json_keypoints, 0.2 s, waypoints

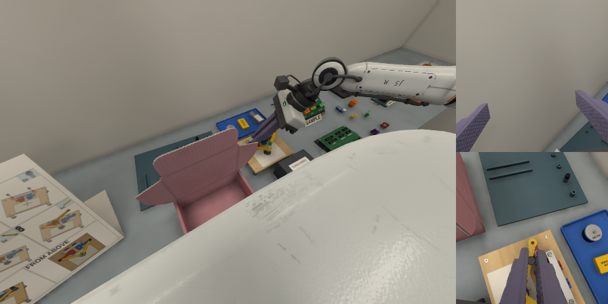R 382 -297 108, 26 42 -87, 86 -52 0, 11. L 407 295 513, 77 -58 -28, -63 -77 -13, 128. Base. Head -30 54. Camera 133 -37 508, 50 -30 -81, -51 -86 0
{"right": {"points": [350.9, -348.2, 212.6, 368.2, -289.2, 108.3, 395.0, -305.4, 108.3]}, "left": {"points": [314.4, 364.5, 547.0, 360.2, 238.5, 503.6, 452.8, 352.3, 523.1]}, "base": [0.0, 0.0, 0.000], "head": [-0.530, 0.947]}

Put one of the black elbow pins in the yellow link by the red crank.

{"right": {"points": [356.9, -337.7, 210.1, 379.1, -281.8, 105.8, 396.2, -292.1, 105.8]}, "base": [0.1, 0.0, 0.000]}
